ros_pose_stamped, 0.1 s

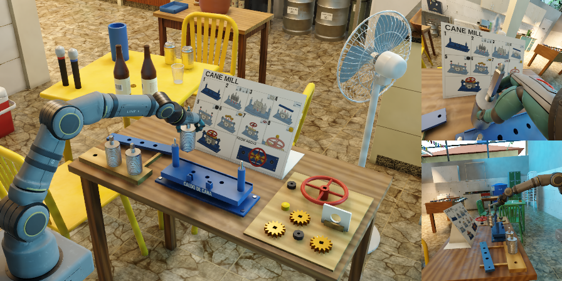R 662 -87 173, 32 39 -86, 77 -63 0, 48, tips 13 10 105, 16 73 108, 3 70 105. Base. Camera -473 -908 985, 72 46 -52, 54 -84 0
pose: {position: {x: 0.6619, y: -0.0868, z: 0.1731}, orientation: {x: -0.873, y: -0.412, z: -0.234, w: 0.113}}
gripper: {position: 0.0483}
thumb: {thumb_x: 0.0127, thumb_y: 0.0104, thumb_z: 0.1046}
index: {index_x: 0.0165, index_y: 0.0729, index_z: 0.1080}
middle: {middle_x: 0.0029, middle_y: 0.0697, middle_z: 0.1054}
base: {forward: 0.0000, left: 0.0000, turn_left: 0.000}

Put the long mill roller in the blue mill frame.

pose: {position: {x: 0.6345, y: -0.1528, z: 0.1636}, orientation: {x: -0.912, y: -0.319, z: -0.244, w: 0.088}}
gripper: {position: 0.0332}
thumb: {thumb_x: 0.0176, thumb_y: 0.0475, thumb_z: 0.0935}
index: {index_x: 0.0163, index_y: 0.0597, index_z: 0.1081}
middle: {middle_x: 0.0033, middle_y: 0.0541, middle_z: 0.1014}
